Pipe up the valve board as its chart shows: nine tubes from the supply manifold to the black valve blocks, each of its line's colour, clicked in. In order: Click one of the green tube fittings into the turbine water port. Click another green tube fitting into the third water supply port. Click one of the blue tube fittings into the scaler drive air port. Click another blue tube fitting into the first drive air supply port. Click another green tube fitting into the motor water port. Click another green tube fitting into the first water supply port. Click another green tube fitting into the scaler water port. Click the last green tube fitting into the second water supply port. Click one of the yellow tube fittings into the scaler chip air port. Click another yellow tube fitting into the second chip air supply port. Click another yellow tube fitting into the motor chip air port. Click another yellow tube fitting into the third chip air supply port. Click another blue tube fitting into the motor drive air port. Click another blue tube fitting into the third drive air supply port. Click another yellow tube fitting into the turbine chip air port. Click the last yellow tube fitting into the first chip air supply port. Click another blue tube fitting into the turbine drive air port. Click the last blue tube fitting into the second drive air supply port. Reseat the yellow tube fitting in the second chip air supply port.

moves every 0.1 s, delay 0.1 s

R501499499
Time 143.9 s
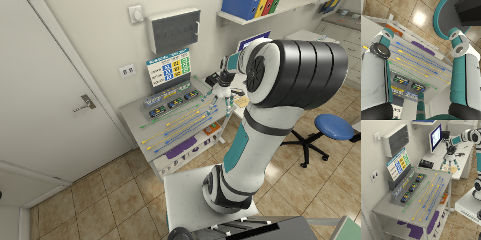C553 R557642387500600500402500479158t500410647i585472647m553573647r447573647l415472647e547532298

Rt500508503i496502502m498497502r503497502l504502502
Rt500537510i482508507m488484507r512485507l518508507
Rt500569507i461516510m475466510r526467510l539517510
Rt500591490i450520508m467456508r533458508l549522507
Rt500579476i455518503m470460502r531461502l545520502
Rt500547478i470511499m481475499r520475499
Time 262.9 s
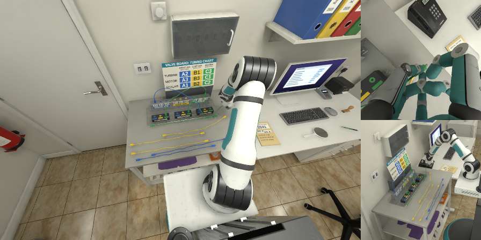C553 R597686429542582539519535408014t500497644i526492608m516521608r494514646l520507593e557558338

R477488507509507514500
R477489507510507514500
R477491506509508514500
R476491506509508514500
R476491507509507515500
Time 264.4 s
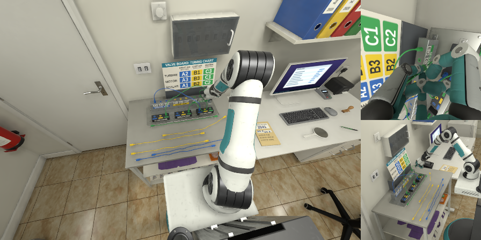C553 R553674444495575566441551438014t500497644i526492608m516521608r494514646l520507593e550552333

R468505513503505518500
R469511515502504517500
R471516515501504516500
R477520514500504515500
R484522512500503512500
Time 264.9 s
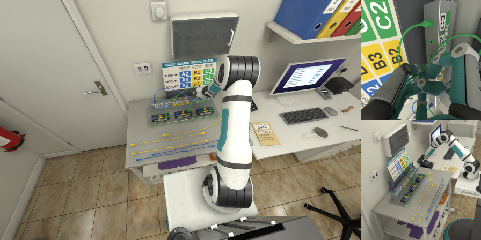C554 R535679452478568570422531446014t500497644i526492608m516521608r494514646l520507593e546560341

R491520508500501507500
R496515505500500503500
R499508502
hold
hold
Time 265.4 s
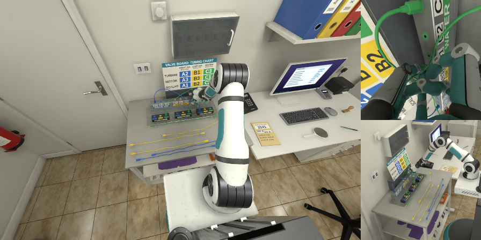C554 R530688457472565570417520448014t500497644i526492608m516521608r494514646l520507593e546569347

hold
hold
hold
hold
hold
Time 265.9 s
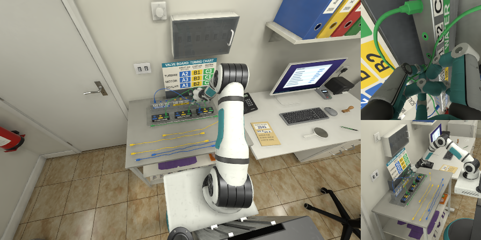C554 R530688457472565570417520448014t500497644i526492608m516521608r494514646l520507593e546569347

R507502501502502502500
R513504502503503504500
R512504502
R506503501
R502503500
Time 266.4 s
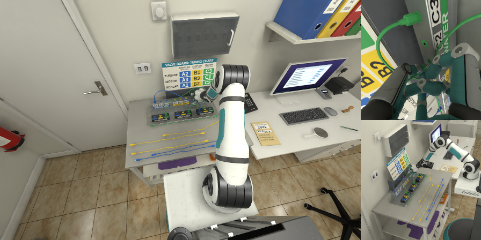C554 R533690458471563572415518451014t500497644i526492608m516522608r494514646l520507593e548572349

R501503499
R501503499
R501504499
hold
hold
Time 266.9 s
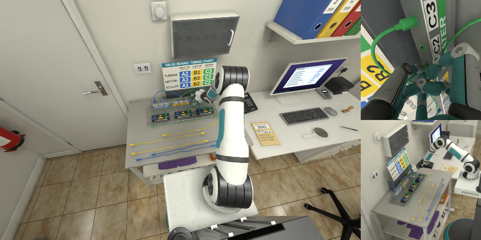C554 R534692459471563573415519451014t500497644i526492608m516522608r494514646l520507593e548573349

hold
R499502498500505500500
R498505497501509499500
R497506497501510498500
R497507497500509497500
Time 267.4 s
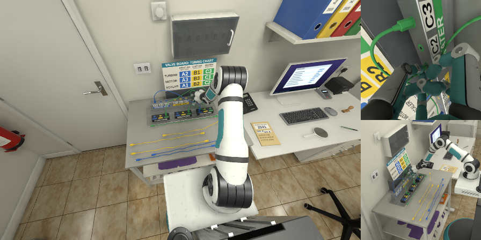C553 R534693458478562576411520458014t500497644i526492608m516522608r494514646l520507593e545573350

R499507498500500497500
R501507498500491497500
R503507499499487498500
R502507499499486499500
R502507499499486499500
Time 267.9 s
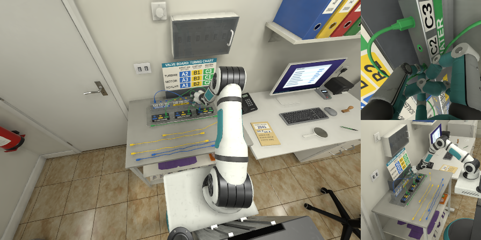C553 R534694459474562574416524451014t500496644i526492608m516522608r493513646l520507593e548575351

R502507499500488499500t500499500
R500507498500498499500t500501498
R498507497499508499500t500505495
R497505498499513499500t500509492
R498504498499513499500t500514490
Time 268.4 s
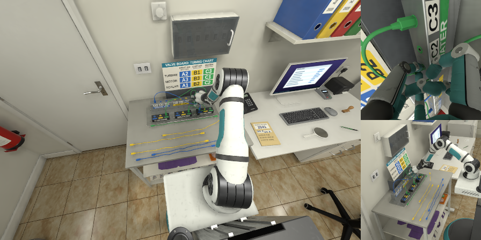C553 R534695458470562573420525446016t500492646i526492608m516522608r489508645l520507593e549576351

R499504497499508499500t500520486
hold
hold
Rt500504499
R500505498499501500500t500509496
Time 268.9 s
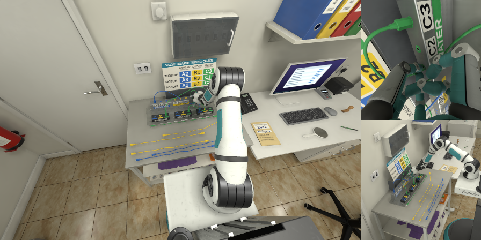C553 R533695458479562576414526456016t500493645i526492608m516521608r490509645l520507593e545574350

R499505498499506500500t500513493
R499504498499510499500t500518487
R500504498499502499500t500520486
R501505499499492500500
R503505499499488500500
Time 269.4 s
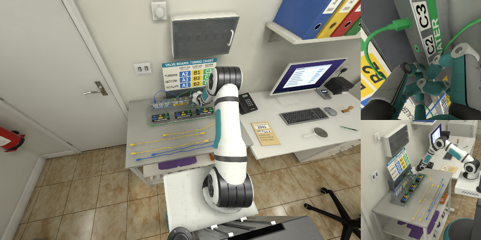C553 R533695458484562577412526461016t500494646i526492608m516521608r489509645l520507593e544574350

R503505499499486500500
R502505499499486500500
R501505499499488499500
R500505498499497499500
R498505497499508500500
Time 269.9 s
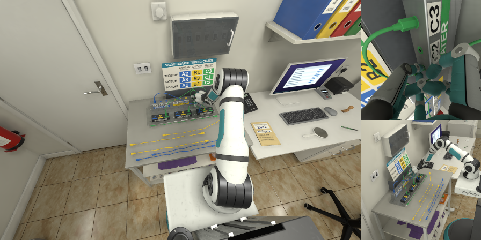C553 R534695459467562572423527442015t500495645i526492608m516522608r488510645l520507593e549576351

R496505497499513500500
R496505497499512500500
R498505497499508500500
R499505497
hold
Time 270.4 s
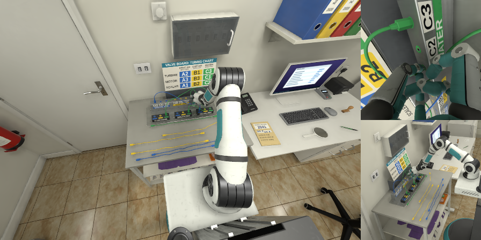C553 R533695459480561577414526456015t500495646i526492608m516521608r489510645l520507593e545574351

hold
R500503498498500501500
R500501498497500502500
hold
hold
